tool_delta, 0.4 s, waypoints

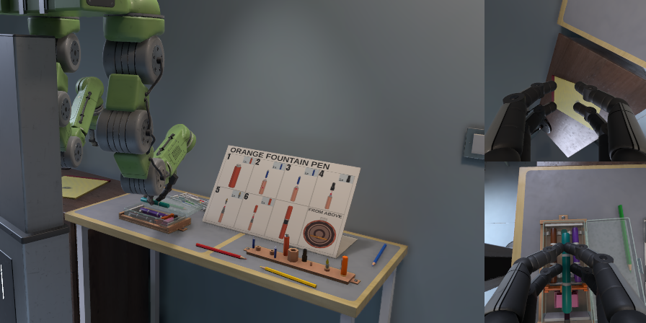R -284 514 1579, -42 86 29, 55 -2 83, 0, tips 18 -8 147, 18 5 147, -18 15 147, -18 -12 147. L -517 381 1852, 1 83 56, -15 56 -82, 25, tips 18 21 147, 18 -20 147, -18 -21 147, -18 21 147. Base. Camera 598, 1 23 97, 100 -4 0

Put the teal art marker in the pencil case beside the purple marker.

R521497521502503500500t500502499i500496498m500493498r500507498 L500500500500500500499t500500500i500500500m500500500r500500500 B500500500
